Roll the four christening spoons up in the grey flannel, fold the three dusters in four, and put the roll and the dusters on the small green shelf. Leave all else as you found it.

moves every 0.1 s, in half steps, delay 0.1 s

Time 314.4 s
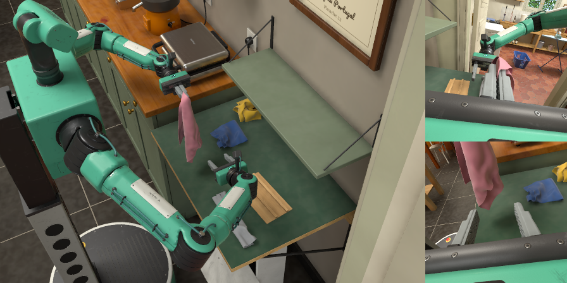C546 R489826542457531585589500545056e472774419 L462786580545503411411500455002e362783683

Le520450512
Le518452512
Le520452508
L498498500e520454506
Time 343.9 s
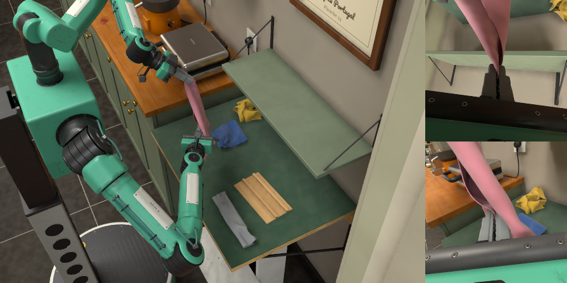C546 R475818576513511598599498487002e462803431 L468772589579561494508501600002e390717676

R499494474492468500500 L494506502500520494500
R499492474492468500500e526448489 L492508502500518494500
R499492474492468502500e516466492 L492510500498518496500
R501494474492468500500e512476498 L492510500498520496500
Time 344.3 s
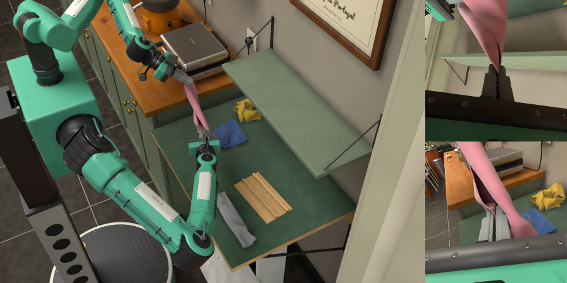C546 R476816570490517598599499511002e470789427 L467774590580558482521501598002e384721680

R501494476488472498500e514474500 L490510502498520496500
R499494476484476496500e518468502 L488512502498520494500
R496496478478484494500 L486516504498520494500
R496494478472488489500 L486518504498522496500
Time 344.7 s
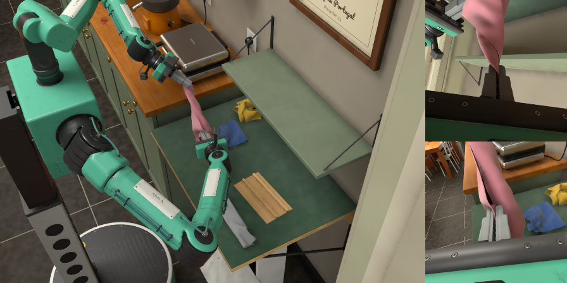C546 R476815565471527592595500530002e473782426 L465778590578555470536501593002e377725684

R499494476470490487500 L484520506496522496500
R499494476470492487500 L482522508496522496500
R499494476470492487500 L482524508496522496500
R497494476470490487500 L482524506498522496500
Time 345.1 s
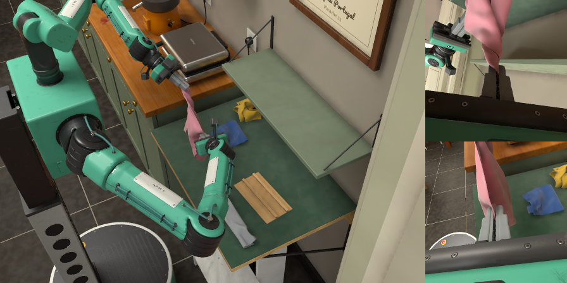C546 R476814560469549582593499536002e479768426 L462782592573552456551501586002e370729687

R496494478472490489500 L480524506498520496500
R496494480472492489500 L482524506496520496500
R496494482470492487500e521460524 L482524504496522494500
R496492484472492487500 L482520502498520496500
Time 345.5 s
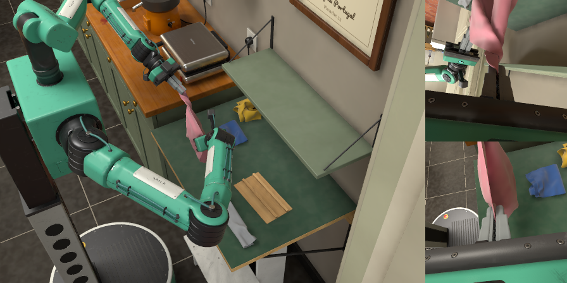C546 R476813555469568567591500542002e482759428 L459788593567548443564501577002e364730689

R496492484476496489500 L486520502498516498500
R494492482478500490500 L486520500498514498500
R494492482480500490500 L484518500498514498500
R494492484480498490500 L484518500496514498500
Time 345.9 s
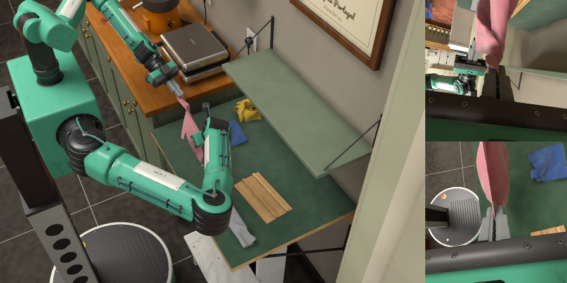C546 R475812551474581553590500544002e485752431 L456793593560545435573501568002e364728689

R494490486480498490500 L486520500496514498500
R494490486480500490500 L486520500498512498500
R494492486480500490500 L484518500498512498500
R494490486480500492500 L484516498496512498500
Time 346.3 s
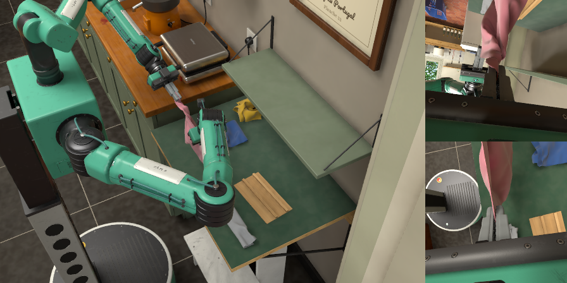C546 R474810549480589540590500545002e487747435 L453798593554543428580501561002e365727688

R492488488480500492500 L486516498496514496500
R492490488480500490500e513476528 L486518498498514498500
R494490490480498490500e515472530 L486518498498512498500
R494488490480498490500 L486516498498512498500
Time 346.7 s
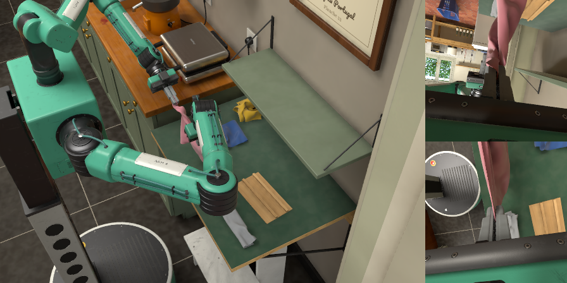C546 R473808546487596526590500545002e490743440 L450802593548540422585501552002e366728688

R492490490482500490500 L486516496498512498500
R490492490482500490500 L486516496496512498500
R494492494488500494500 L490508496498508498500
R498496498
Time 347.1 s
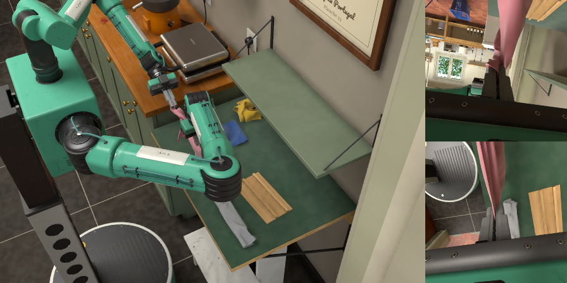C546 R472807544494599513589500545002e492738447 L448805592541537417589501545002e369730688

hold
hold
hold
hold
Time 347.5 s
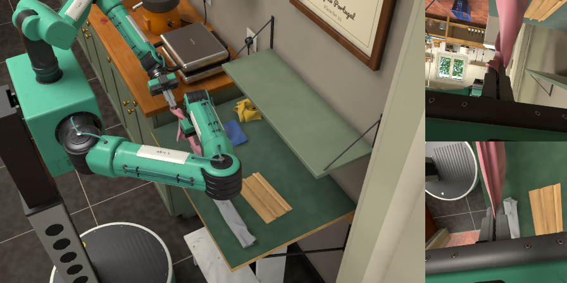C546 R472806544494599512589500545002e493737448 L448806592541537417590500544002e370730688

hold
hold
hold
L496498500
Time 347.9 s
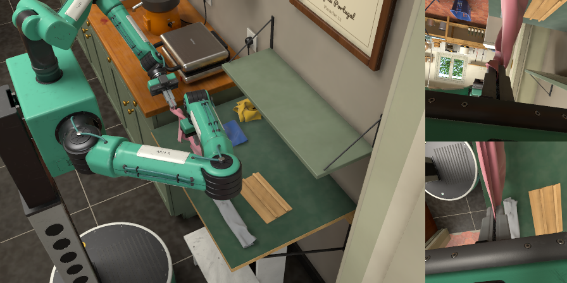C546 R472806544494599512589500545002e493737448 L448806592541537417590500544002e370730688

hold
hold
hold
hold
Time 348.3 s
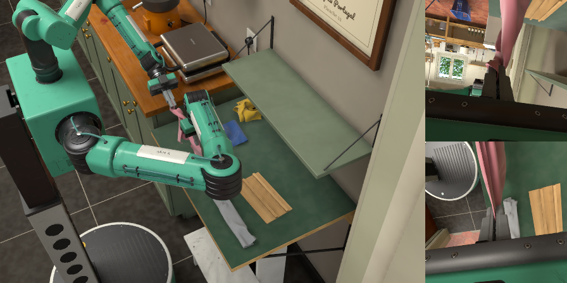C546 R472806544494599512589500545002e493737448 L448806592541537417590500544002e369730688

hold
hold
hold
hold
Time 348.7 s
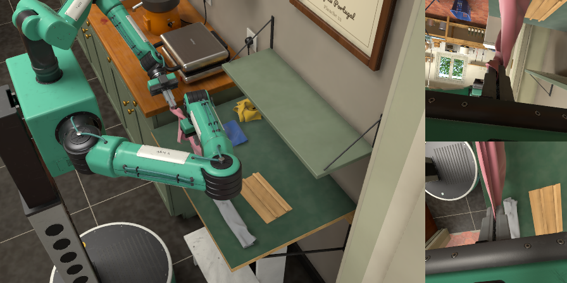C546 R472806544494599512589500545002e493737448 L448806592541537417590500544002e369730688

hold
hold
hold
hold
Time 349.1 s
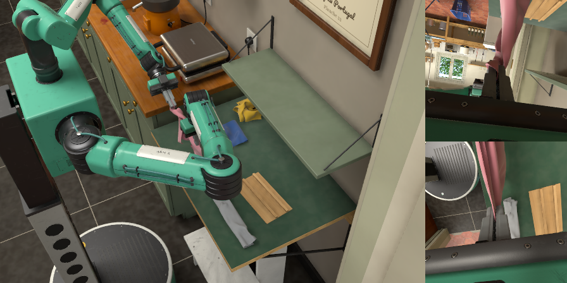C546 R472806544494599512589500545002e493737448 L448806592541537417590500544002e369730688

hold
hold
hold
hold
R502486500506500502500 L506474498512502506500e518450486
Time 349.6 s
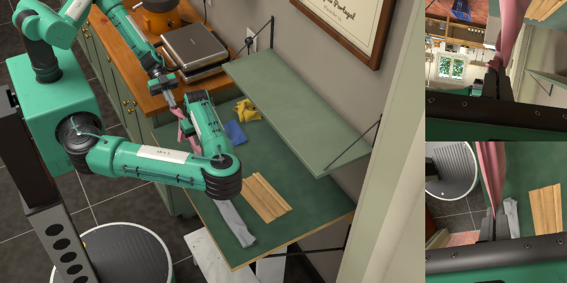C546 R472806544494599512589500545002e493737448 L448806592541537417590500544002e369730688

R506476502512500506500 L512452496524502513500
R506472500514500508500 L514444492530500515500
R506476498514500508500 L514446490528500513500
R508476502516500506500 L516446494528500513500e532376431
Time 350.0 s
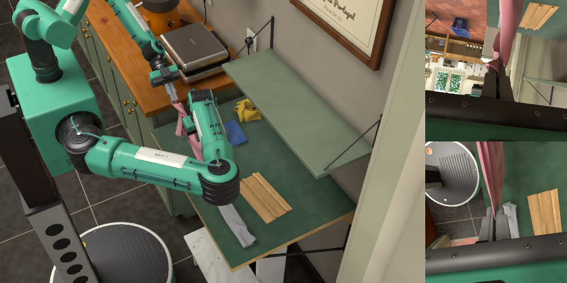C546 R473802545489597520590501544002e491737444 L451796591537554424590501544002e375711682

R508478504516500506500 L514452494528500515500e524396430
R506478506514498508500 L516452494530500515500e522406426
R506478506514498508500 L518452492530500515500e522410420
R510478504516500506500 L522452488528500515500e524414412
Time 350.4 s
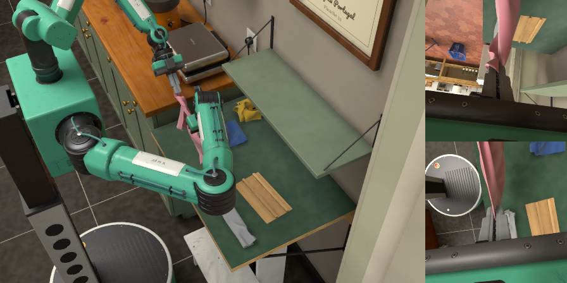C546 R475797546484594531589501545002e489739438 L455785590531572438590500544002e380687666

R510478504516502506500 L524452487526500513500e524422405
R508480504516500508500 L524454485528500513500e522428398
R508482506516500508500 L522458484528500513500e520440398
R508486506516500508500 L520462486528500515500e520450398
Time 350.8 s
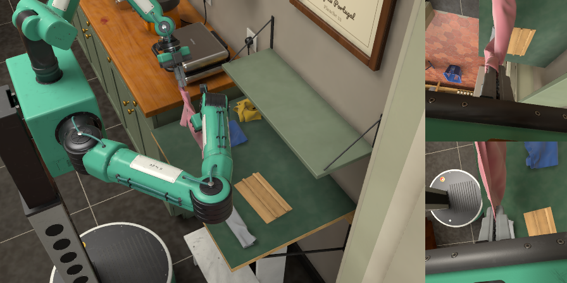C546 R478793547479588542589500545002e486740433 L460775587522586455589500545002e384668645

R508490506516500506510 L516468490526500513500
R506494506514500506508 L510476492522500510500
R502496504512500506513 L506480494516500508500e515488450
R500500502510500504500 L506484496514500506500e513496470
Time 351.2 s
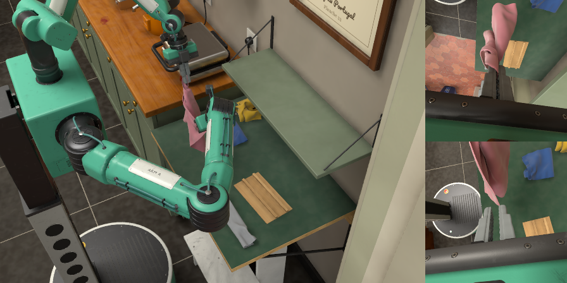C546 R480791548474582551589500545010e484743429 L464769585514595471589500545002e387659625

R500502502510500504520 L504486498514500506500e515498474
R502502500512500506500 L502488498512500506500e515500472
R502504496512500506507 L502490496512500506500e515500474
R504510492516500506500 L500494494512500506500e514504480
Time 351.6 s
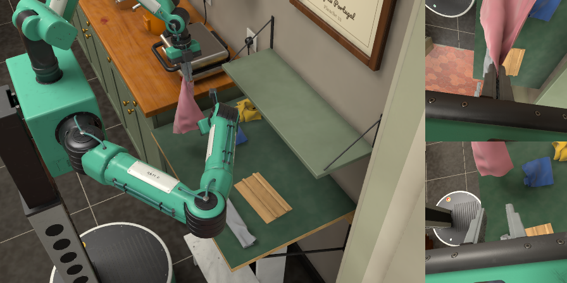C546 R481792548471576558589500545038e482745426 L466766584509598481589501545002e388657618

R506520488520500510503 L500494496510502504500
R512538478524500513500 L500496498508502504500e514504490
R517552472526500513504 L500496498508500504500e514506494
R515560474528500515500 L498498498508500504500
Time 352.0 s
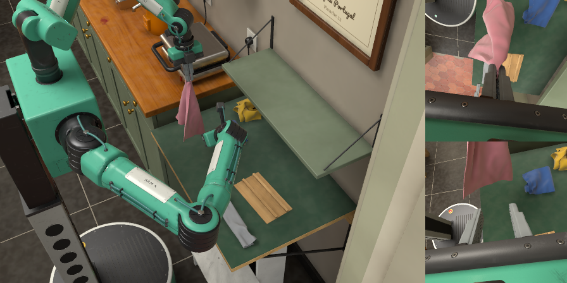C546 R484799544466564569589500545045e477751420 L467766583505599488589501545002e390657614

R510562480528500515500 L498498498506500502500e512506496
R506556492528500513500 L496498498504500502500e512508508
R500552504528500513500 Le510508514
R494548514528500515500
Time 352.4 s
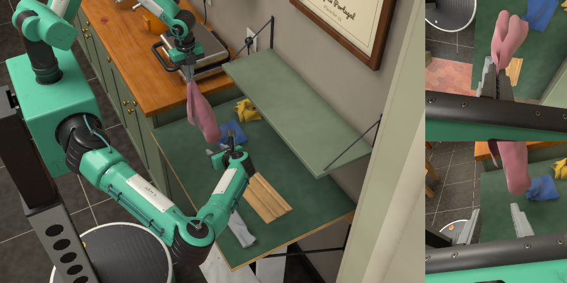C546 R487812540460544580589500545045e472760416 L467765582503600492589501545002e392658614

R492548520528502515500e492574520
R489544526528502513500e485588524
R485542528526500513500e481592528
R490524518516500508500e486560520
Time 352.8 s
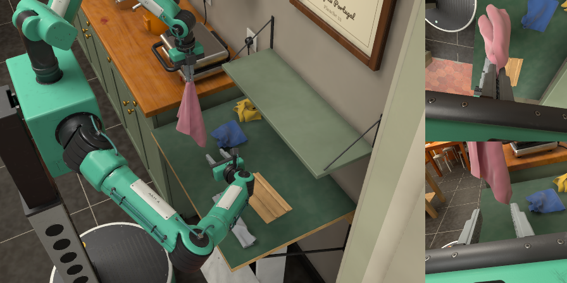C546 R485823545456522587589500545045e470775419 L467766582503600492589501545002e392659615

hold
R498498502
hold
hold
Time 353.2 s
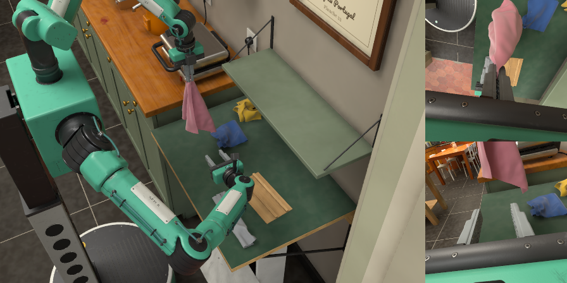C546 R485825546456517588589500545045e468783422 L467765582503600492589501545002e392659614

hold
R496498502
R496498504
hold
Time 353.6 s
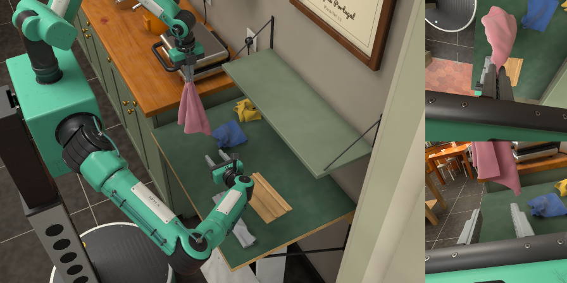C546 R485825546456517588589500545045e468783422 L467766582503600492589501545002e392659614

hold
hold
hold
hold
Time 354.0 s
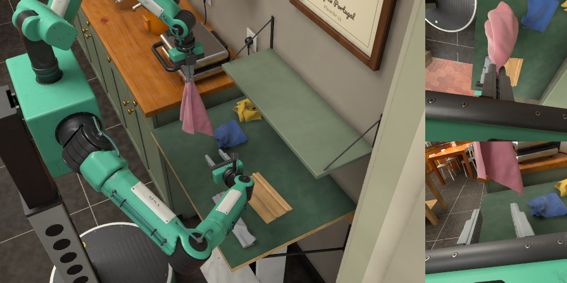C546 R485825547456517588589500545045e468783422 L467765582503600492589501545002e392659614

hold
hold
hold
hold
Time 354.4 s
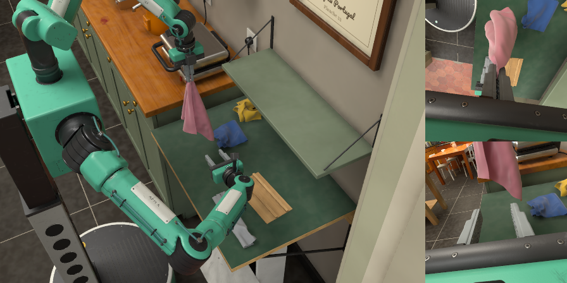C546 R485825547456517588589500545045e468783422 L467765582503600492589501545002e392659614

hold
hold
hold
hold
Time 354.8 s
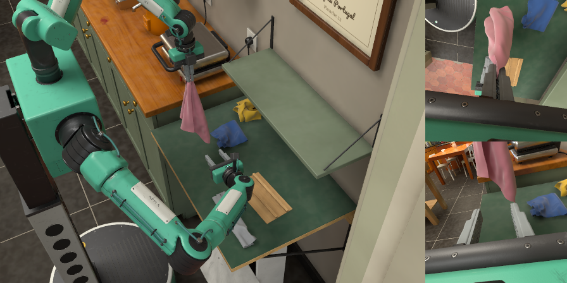C546 R485825547456517588589500545045e468783422 L467765582503600492589501545002e392659614

hold
hold
hold
hold
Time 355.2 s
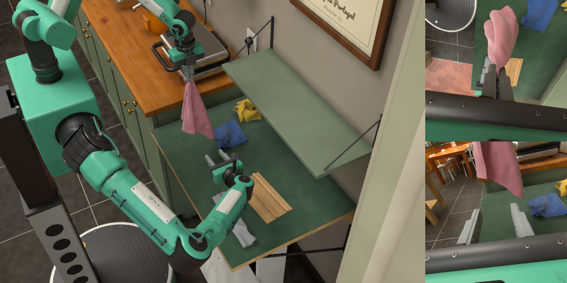C546 R485825547456517588589500545045e468783422 L467765582503600492589501545002e392659614

hold
hold
hold
hold
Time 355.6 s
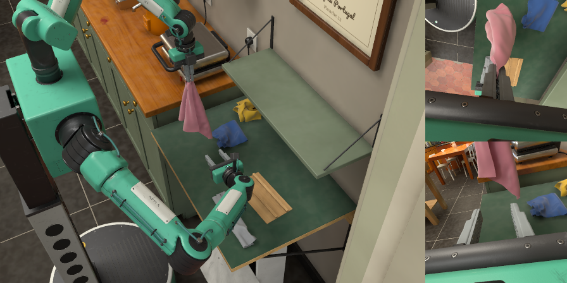C546 R485825547456517588589500545045e468783422 L467765582503600492589501545002e392659614

hold
hold
hold
hold
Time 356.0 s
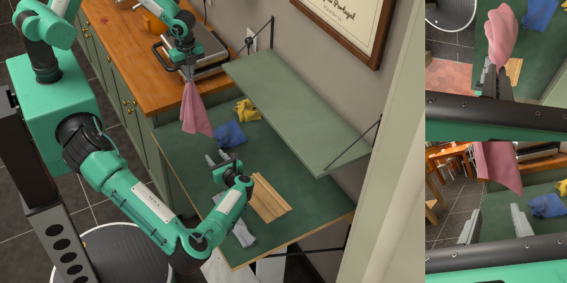C546 R485825547456517588589500545045e468783422 L467765582503600492589501545002e392659614

hold
hold
hold
hold
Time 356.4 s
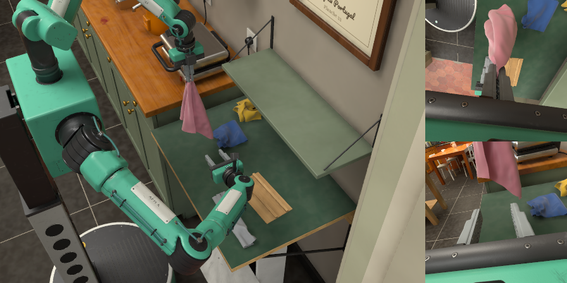C546 R485825547456517588589500545045e468783422 L467765582503600492589501545002e392659614

hold
hold
hold
hold
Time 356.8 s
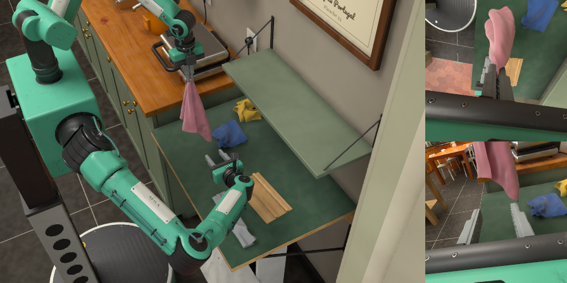C546 R485825547456517588589500545045e468783422 L467765582503600492589501545002e392659614

hold
hold
hold
hold
